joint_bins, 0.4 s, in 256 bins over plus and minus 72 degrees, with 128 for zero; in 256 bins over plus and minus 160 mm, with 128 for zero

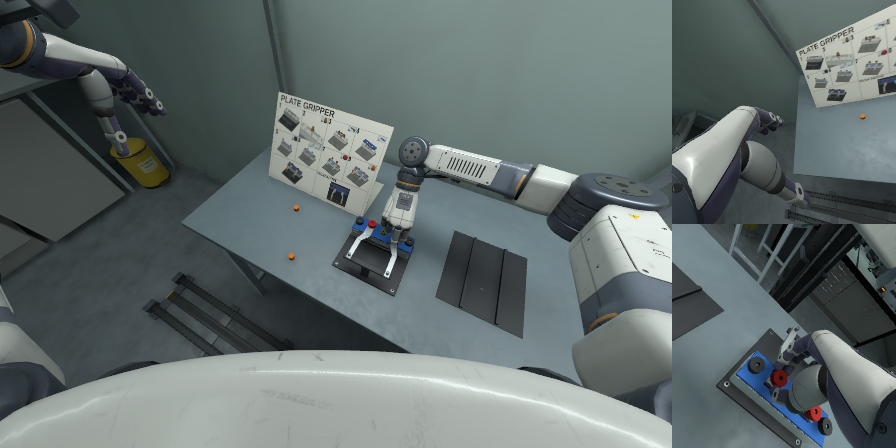R joints 75 36 -91 83 113 -95 -116, 467 -169 95, 0 0 -100, -95 31 0, 20, tips 15 27 124, 24 62 126, 6 62 125, -10 40 66, -21 39 59. L joints 64 60 -18 119 71 -112 37, 472 337 413, 0 0 -100, -100 0 0, 96, tips 15 12 123, 21 -106 124, 4 -106 125, -13 -107 122, -28 -104 102. Torso joints 777. Camera 122 1 628, 58 1 -82, 1 -100 0

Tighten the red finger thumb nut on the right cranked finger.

128 128 128 128 128 128 128 13 128 133 127 127 126 128 128 127 127 128 128 127 128 128 127 128 128 128 128 128 128 128 255 128 128 128 128 128 128 128 128 128 128 128 128 128 128 128 128
